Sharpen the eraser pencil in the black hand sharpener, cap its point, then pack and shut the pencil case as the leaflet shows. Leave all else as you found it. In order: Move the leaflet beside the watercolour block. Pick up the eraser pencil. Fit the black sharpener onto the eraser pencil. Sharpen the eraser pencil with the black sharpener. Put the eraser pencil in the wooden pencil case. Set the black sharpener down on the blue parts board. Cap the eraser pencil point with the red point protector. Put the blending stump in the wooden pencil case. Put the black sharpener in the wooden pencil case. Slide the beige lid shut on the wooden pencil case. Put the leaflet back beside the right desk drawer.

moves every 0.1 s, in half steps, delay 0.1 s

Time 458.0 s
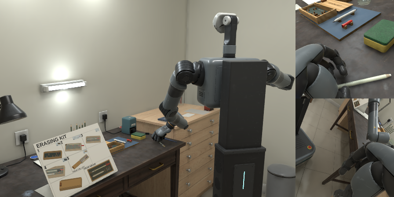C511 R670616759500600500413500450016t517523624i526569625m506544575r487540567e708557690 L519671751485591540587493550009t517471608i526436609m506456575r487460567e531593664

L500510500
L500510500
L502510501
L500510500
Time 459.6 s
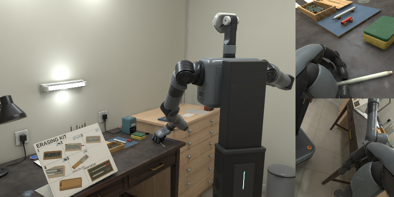C511 R670616759500600500413500450016t517523624i526569625m506544575r487540567e708557690 L519674751485591540587493550002t517467607i525441609m506456575r487460567e533593664

Lt500498500i499505500
Lt500497500i500505500
Lt500496500i500504500
L500502500t500499499i500502498
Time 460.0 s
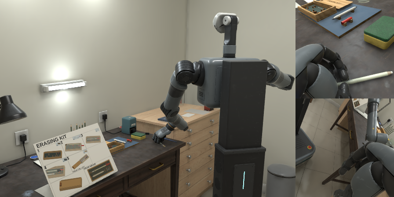C511 R670616759500600500413500450016t517523624i526569625m506544575r487540567e708557690 L519673751485591540587493550000t517465608i524447609m506456575r487460567e533593664

Lt501490495i499510493m500500498r500500498
Lt503482490i499517487m500500497r500500497
Lt504478487i499520484m500500497r500500497
Lm500500497r500500497
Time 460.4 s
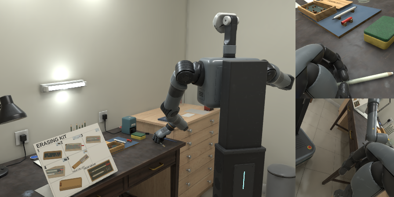C511 R670616759500600500413500450016t517523624i526569625m506544575r487540567e708557690 L519674751485591540586493550000t517464607i524447609m506456573r487460565e533593664

Li498522483m500500497r500500497
Lt504478486m500500497r500500497
Lm500500497r500500497
hold
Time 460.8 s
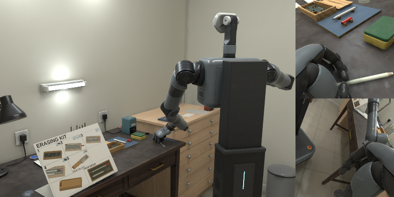C511 R670616759500600500413500450016t517523624i526569625m506544575r487540567e708557690 L519673751485591540586493550000t517464608i524447610m506456569r487460561e533593664

L500498500t504477486m500500497r500499497
L500490500
L500474500t504480488i499519484m500500497r500499498
L500454500t503484491i499516487m500500497r500499498
